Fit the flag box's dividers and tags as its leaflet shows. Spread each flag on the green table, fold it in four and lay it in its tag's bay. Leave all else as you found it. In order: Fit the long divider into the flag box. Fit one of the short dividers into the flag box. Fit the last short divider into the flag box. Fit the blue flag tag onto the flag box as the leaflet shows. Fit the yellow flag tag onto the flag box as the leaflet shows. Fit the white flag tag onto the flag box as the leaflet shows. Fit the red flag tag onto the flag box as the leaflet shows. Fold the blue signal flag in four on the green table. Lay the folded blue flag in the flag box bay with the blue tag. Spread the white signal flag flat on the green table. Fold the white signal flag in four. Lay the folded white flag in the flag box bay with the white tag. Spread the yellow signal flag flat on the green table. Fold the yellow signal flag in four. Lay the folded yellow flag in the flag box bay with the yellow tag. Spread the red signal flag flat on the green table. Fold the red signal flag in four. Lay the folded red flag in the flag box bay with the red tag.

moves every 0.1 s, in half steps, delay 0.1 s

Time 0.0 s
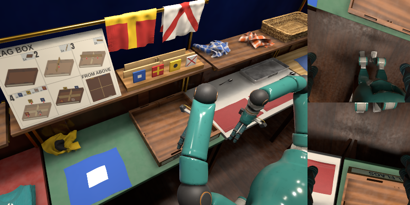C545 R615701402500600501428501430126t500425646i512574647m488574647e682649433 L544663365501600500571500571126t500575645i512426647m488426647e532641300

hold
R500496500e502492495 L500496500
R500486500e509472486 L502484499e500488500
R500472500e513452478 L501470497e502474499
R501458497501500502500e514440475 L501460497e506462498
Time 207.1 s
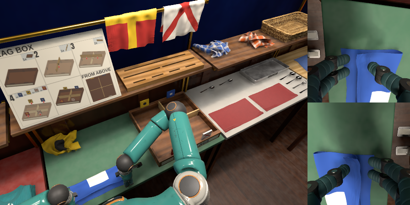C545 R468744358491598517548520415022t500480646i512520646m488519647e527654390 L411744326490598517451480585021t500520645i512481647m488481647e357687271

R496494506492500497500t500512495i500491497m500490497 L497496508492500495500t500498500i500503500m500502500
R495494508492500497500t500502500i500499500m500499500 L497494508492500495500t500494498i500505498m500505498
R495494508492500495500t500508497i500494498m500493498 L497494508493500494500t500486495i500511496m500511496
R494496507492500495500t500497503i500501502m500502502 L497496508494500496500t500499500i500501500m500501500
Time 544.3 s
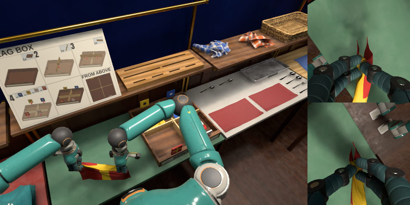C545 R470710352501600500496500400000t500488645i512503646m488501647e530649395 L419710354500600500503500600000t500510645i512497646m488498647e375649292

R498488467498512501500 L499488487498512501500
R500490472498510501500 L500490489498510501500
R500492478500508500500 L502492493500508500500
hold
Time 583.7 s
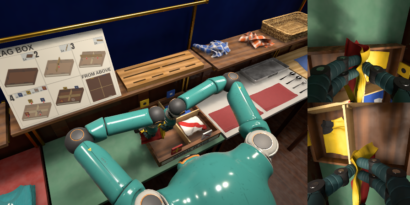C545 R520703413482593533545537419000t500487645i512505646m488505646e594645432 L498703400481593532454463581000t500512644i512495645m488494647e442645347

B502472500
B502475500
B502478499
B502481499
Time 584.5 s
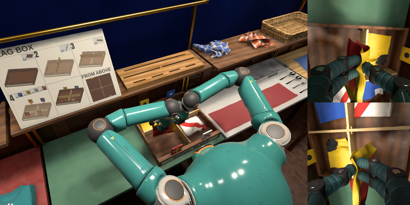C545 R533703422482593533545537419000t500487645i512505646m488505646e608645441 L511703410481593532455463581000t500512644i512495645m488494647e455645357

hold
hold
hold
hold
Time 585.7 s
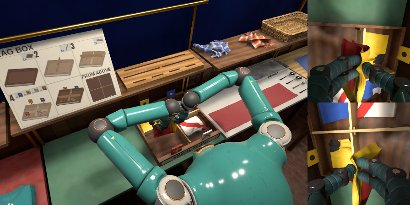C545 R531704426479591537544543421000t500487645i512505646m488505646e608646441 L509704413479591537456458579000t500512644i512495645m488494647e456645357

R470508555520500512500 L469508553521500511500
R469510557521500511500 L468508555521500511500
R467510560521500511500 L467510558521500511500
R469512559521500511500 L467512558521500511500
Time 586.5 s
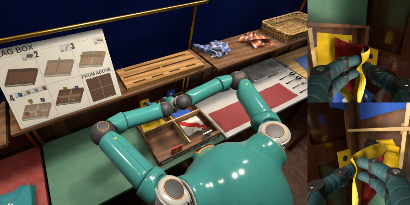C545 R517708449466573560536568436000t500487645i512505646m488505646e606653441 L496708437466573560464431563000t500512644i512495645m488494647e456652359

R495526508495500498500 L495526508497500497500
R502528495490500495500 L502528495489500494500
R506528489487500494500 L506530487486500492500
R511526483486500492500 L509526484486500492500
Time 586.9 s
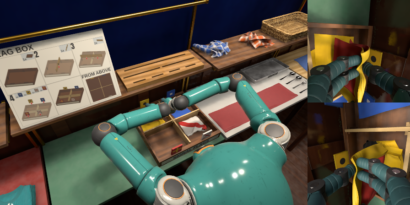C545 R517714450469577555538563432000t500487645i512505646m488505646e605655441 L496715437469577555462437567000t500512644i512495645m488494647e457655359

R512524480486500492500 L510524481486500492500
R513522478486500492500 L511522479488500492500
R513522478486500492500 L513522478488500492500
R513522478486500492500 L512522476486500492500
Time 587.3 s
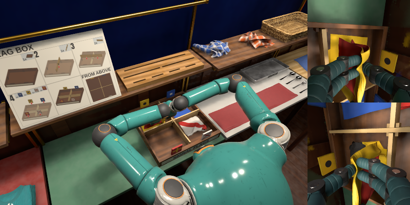C545 R520720445473584547541554427000t500487645i512505646m488505646e606657441 L498720433473584547459446573000t500512644i512495645m488494647e456657359

R513522478486500492500 L513520478486500492500
R514520475486500492500 L513520478486500492500
R514518475486500492500 L514518475486500492500
R514516475486500492500 L513516473486500492500
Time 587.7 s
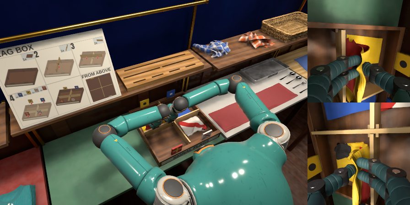C545 R523724439478590538544544422000t500487645i512505646m488505646e606658441 L501724427478590538456456578000t500512644i512495645m488494647e456658359

R516516475488500492500 L513516473486500492500
R515516473488500492500 L514518475486500492500
R515516473486500492500e500500500 L516518475486500492500
R514516475486500492500 L513516473488500492500
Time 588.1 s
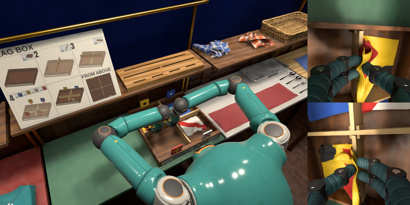C545 R526728433483594529546534418000t500487645i512505646m488505646e606659441 L505728421483594529454466582000t500512644i512495645m488494647e456660359

R514516475487500494500 L513516473489500494500
R514518475489500494500 L514518475489500494500e501502502
R514520475489500494500 L516520475489500494500
R514520475489500494500 L514518475490500495500
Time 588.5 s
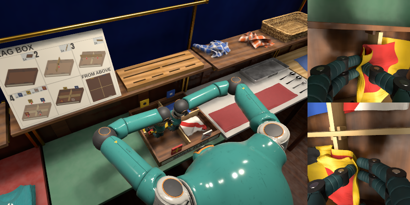C545 R530732428488597521548524415000t500487645i512505646m488505646e606661441 L508732416488597521452475584000t500512644i512495645m488494647e456661359

R514520475490500495500 L514520475492500495500
R514520475492500495500 L514520475492500495500
R514522475492500495500 L514522475492500495500
R514520475492500495500 L513520478492500495500
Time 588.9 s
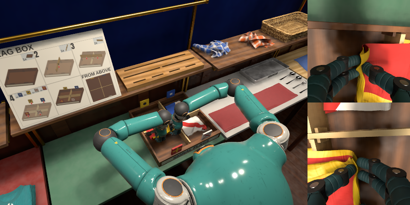C545 R533736422492599514548517414000t500488645i512505646m488505646e606664441 L511736410491598515452483586000t500512644i512495645m488495647e456664358

R514522475492500495500 L512522476492500495500
R513522478492500497500 L512522476492500495500
R513522478492500497500 L513522478492500497500
R512522482494500496500 L512522480494500496500
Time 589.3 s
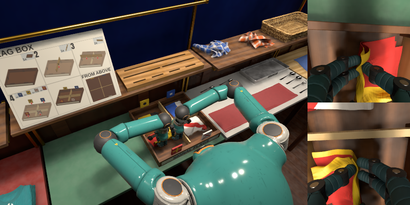C545 R536741417495599509549510413000t500488645i512505646m488505646e606667441 L514741405495599509451490587000t500512644i512495645m488495647e456667358

R509522486497500497500 L509522484495500498500
R505518490497500499500 L505518490
R503514492497500499500 L503514492497500499500
R503508497
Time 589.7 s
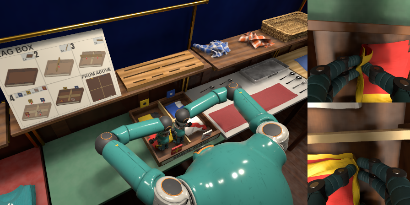C545 R537745415496600506549507413000t500488645i512505646m488505646e606670441 L515745402496600506451493587000t500512644i512495645m488495647e457670358

R501504497
hold
hold
R501498502
Rt500504498i500499499m500500499 L500498500t500498499i500500499m500502498
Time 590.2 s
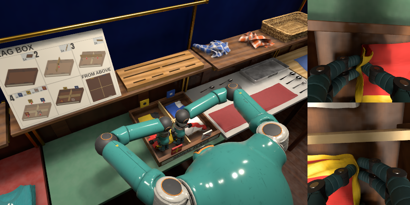C545 R537745414496600506549507413001t500488645i512506646m488505646e606670441 L515745402496600506451493587000t500512644i512495645m488495647e457670358

R500498500t500497500i500507500m500508500 Lt500504501i500492501m500493500
Rt500493500i500513500m500513500 Lt500508501i500487501m500487500
Rt500492501i500512501m500513501 Lt500508501i500488501m500487500
Rm500508501 Lt500505501
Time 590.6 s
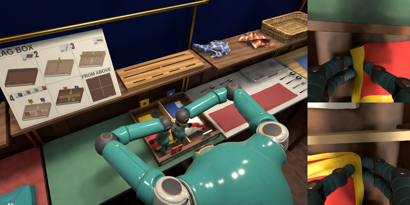C545 R537745414496600506549507413017t500482645i512516647m488516646e606670441 L515745402496600506451493587017t500518645i512484646m488484647e457670358

Ri500503500 Lm500496500
Lm500499500
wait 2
R501498497492500495500 L501498497492500495500
R502496495481500490500 L502498495483500489500
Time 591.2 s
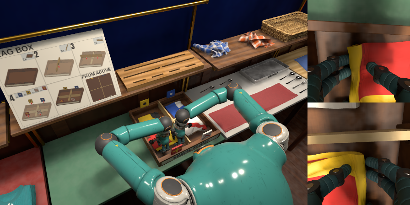C545 R537745414497600505549506413022t500480646i512519647m488519647e606670441 L515745402497600505451494587022t500520646i512481647m488481647e457670358

R503496492475500486500 L503498492475500486500
R505498492473500485500 L505498490471500486500
R505496492470500484500 L507496491470500484500
R505494492470500484500 L507494491472500483500
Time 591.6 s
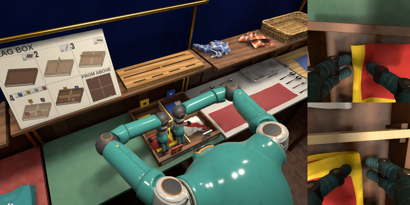C545 R539744412508599487548485414022t500480646i512519647m488519647e605671440 L517744400507599486451515586022t500520646i512481647m488481647e458671359

R505492490473500487500e488504496 L505492492475500484500
R505490490476500488500 L503492492476500488500
R502488495481500490500 L502490493481500490500
R501488497486500492500 L502488495486500492500
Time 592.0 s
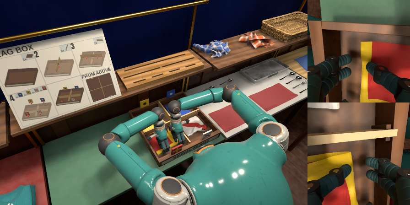C545 R540742410518593468546463419022t500480646i512519647m488519647e602673439 L518742398518593468454536581022t500520646i512481647m488481647e460673360

R500484500 L500484500
R499482503 L499482503497500499500
R500482504 L497480503500500500500
R500480504503500501500 L497480503503500503500
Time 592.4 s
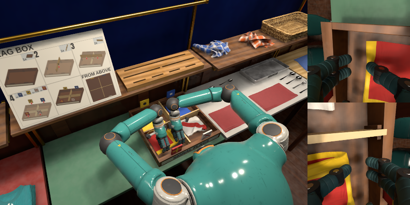C545 R540738410520591464545459420022t500480646i512519647m488519647e602671440 L518738397520591464455541579022t500520646i512481647m488481647e460672361

R498480505505500502500 L497480503506500504500
R498480505508500503500 L497480503508500503500
R500480504508500505500 L495480504508500503500
R500480506508500505500 L496480506508500505500e493476498
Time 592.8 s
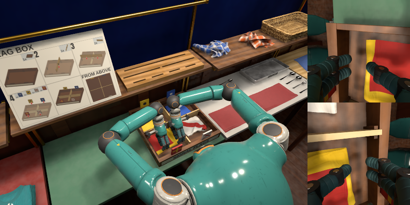C545 R540734411518593468546463419022t500480646i512519647m488519647e603668440 L517734398518593468454536581022t500520646i512481647m488481647e459669360

R498480507508500505500 L496480506508500505500
R498480505508500505500 L495480504510500505500
R500480504510500505500 L494480502510500505500
R500482504510500505500 L497480503508500505500
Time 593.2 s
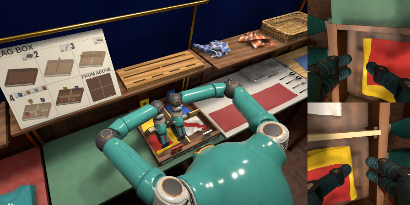C545 R539730412514596474547471417022t500480646i512519647m488519647e605665441 L516730399514596475453529583022t500520646i512481647m488481647e457664359

R500480506508500505500 L495480504508500505500
R500480506508500505500e507476502 L495480504508500505500
R498480507510500505500 L495480504510500505500
R498480505510500505500 L495480504510500505500
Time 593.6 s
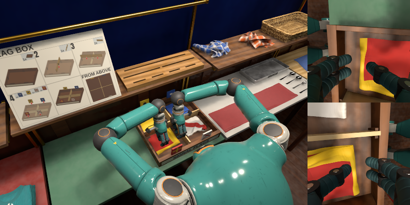C545 R539725414510598481548479415022t500480646i512519647m488519647e606660441 L515726400510598481452521585022t500520646i512481647m488481647e456661358

R500482504508500505500 L495482504508500505500
R500482506508500505500 L495480504509500507500
R501482508510500505500 L497480503509500507500
R498480507510500505500 L497480503510500505500
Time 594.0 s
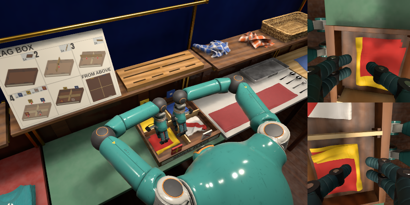C545 R539722415506599488549487414022t500480646i512519647m488519647e608657442 L514721401506599489451513586022t500520646i512481647m488481647e455657357

R498480505508500505500 L495480504510500505500
R500482504508500505500 L495482504508500505500
R500482506508500505500 L497482503508500505500
R500484506508500503500 L497484503508500503500
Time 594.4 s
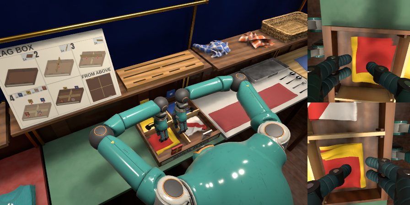C545 R538717417502600495549495413022t500480646i512519647m488519647e609654442 L513717402502600496451505587022t500520646i512481647m488481647e454654356

R500488504506500504500 L497488503506500504500
R499492503505500502500 L496492501503500503500
R500494500 L498494501
R500498500
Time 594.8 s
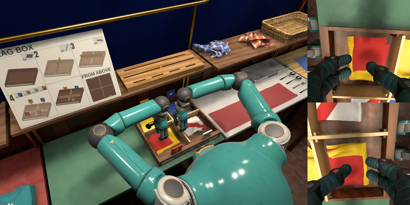C545 R538715418500600500549500413022t500480646i512519647m488519647e609652442 L512715403500600500451500587022t500520646i512481647m488481647e454653356

L500500500
hold
R502498499t500496500i500504500m500504500 L499498496503500501500t500504500i500496500m500496500
R516480498506500504500t500488500i500513500m500512500 L492480484508500503500t500512500i500487500m500488500
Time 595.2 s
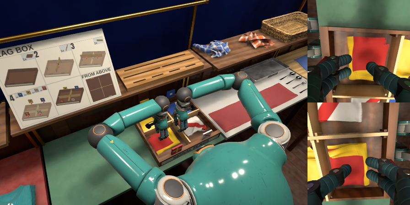C545 R539714417500600500549500413027t500477646i512521647m488521647e609652442 L512714402499600501451499587026t500523646i512479647m488479647e454653356

R535460497514500508500t500480500i500520500m500520500 L486460469513500506500t500520500i500480500m500480500
R547448495517500511500t500476500i500525500m500525500 L482448458516500509500t500525500i500475500m500475500
R553444492519500510500t500474500i500527500m500527500 L479444452517500511500t500527500i500473500m500473500e476452456
R555442494519500510500t500472499i500527499m500527499 L478442448520500512500t500527500i500474500m500473500
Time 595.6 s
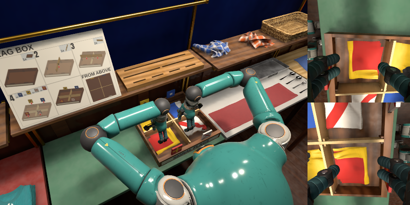C545 R547705417493599512549514414077t500453646i512546647m488546647e620645442 L508705395494599512451486586077t500548646i512454647m488454647e449645347

R557440493521500509500t500473499i500526499m500527499 L477440447520500512500t500527499i500473499m500473499
R557440493521500511500t500484500i500516500m500516500e563454484 L477440447520500512500t500516500
R555444494519500510500i500511499m500510499e563454480 L479444450518500512500i500489499m500490499
R539462496513500506500t500495499i500505500 L484460465512500508500t500504499
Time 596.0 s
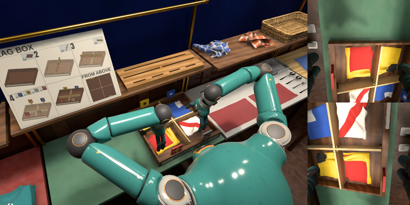C545 R559692416484595527547531417126t500428646i512571647m488572647e633636438 L503692384485595527453469583126t500573646i512427646m488427646e444635335

R521480498508500503500t500497499 L491478482506500504500t500502499i500499500
R511488500 L494488490503500503500
R504488494506496498500m500501500e484538513 L501488491502502506500e495538519
R503488492507494497500e454604531 L505486492502504506500e497602548
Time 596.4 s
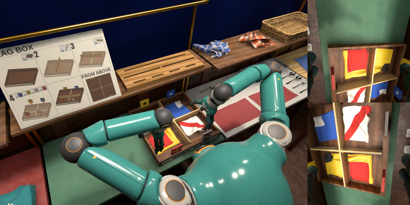C545 R563687415483593531547536419126t500425645i512575647m488574646e635636438 L502687381482593531455464582126t500575645i512426646m488426646e443636334

R509490501503500501500e448652531 L495488491504498500500e501646553
R513490510500506504500e465624516 L484490493504494499500e504620533
Re484562504 L489498494e503560514
R503498501 L497498497500498500500e501514504
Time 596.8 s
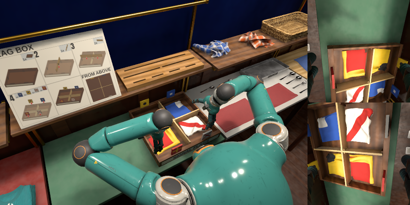C545 R564686416481593532545537419126t500425645i512574647m488574646e628659442 L500685379482593533454462581126t500575645i512426646m488426646e444658341

hold
hold
hold
hold
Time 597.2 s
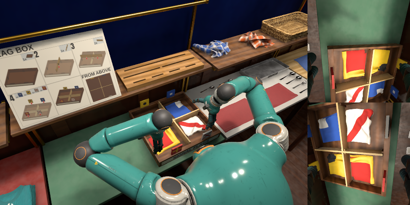C545 R564686416482593533545538419126t500425645i512574647m488574646e628660442 L500686379481593533454462580126t500575645i512426646m488426646e444659341

hold
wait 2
B493500500
B480500500
B464500500
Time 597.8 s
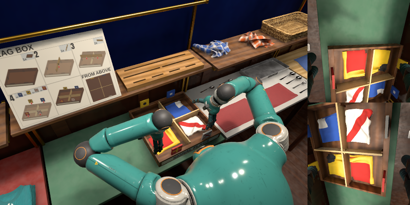C545 R565686414482593532546537419126t500425645i512574647m488574646e629660439 L501686377482593532454463581126t500575645i512426646m488426646e445659338

B452500500
B444500500
B442500500
B444500500
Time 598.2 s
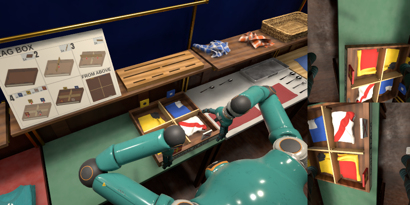C545 R577686393482593533545537419126t500425645i512574647m488574646e640660419 L513686356481593533454462580126t500575645i512426646m488426646e457659318

B452500500
B463500500
B478500500
hold
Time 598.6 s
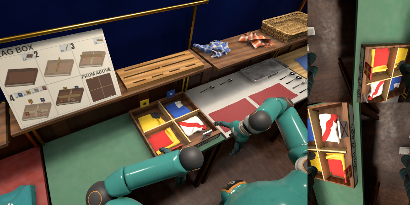C545 R586685377481593533545538419126t500425645i512574647m488574646e649660405 L521685341481593533454462580126t500575645i512426646m488426646e465659303

hold
hold
hold
hold
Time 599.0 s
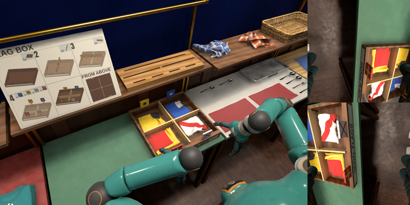C545 R585686379482593533545537419126t500425645i512574647m488574646e648660405 L521686342481593533454463580126t500575645i512426646m488426646e464659304

hold
hold
hold
hold
